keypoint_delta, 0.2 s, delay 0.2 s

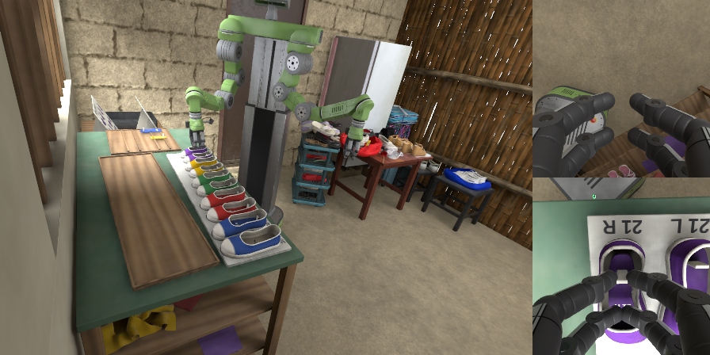R -283 574 1429, 8 100 4, 49 0 -87, 6, tips 19 -10 147, 18 12 146, -18 6 146, -18 -6 146. L 483 490 1346, 0 100 0, -10 0 -100, 12, tips 18 15 147, 18 -14 147, -18 -14 147, -18 14 147. Base. Camera 1420, 6 44 89, 99 -13 0

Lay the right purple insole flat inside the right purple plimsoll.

R504501503491501502498501489t500496499i500505499m500505499r500495499 L500500500500500496501500505i500500500m500500500r500500500 B500500500
